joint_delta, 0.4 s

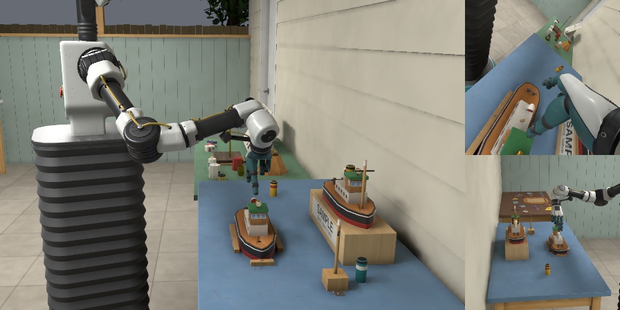R joints 17 56 88 92 -93 -70, 416 -435 156, 3 1 -100, 27 96 2, 96, tips 15 -12 123, 24 105 124, 6 105 125, -10 40 66, -22 39 60. Torso joints 448. Base. Camera -97 -1679 577, 33 91 -24, 94 -34 1

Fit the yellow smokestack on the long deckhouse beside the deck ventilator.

R533426521428479491498t500504501i500496501m500496500r501500500l501500500 B500500500
